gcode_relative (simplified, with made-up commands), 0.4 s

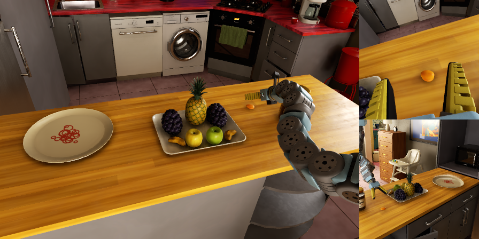R 811 236 103, 69 45 -57, 54 -84 -1, 91. Base. Camera -323 352 738, 78 18 -60, 26 -97 4

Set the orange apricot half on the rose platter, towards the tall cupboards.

G91 G1 X36.8 Y14.8 Z-48.7 A0.0 B-0.4 C-0.2 S61.8
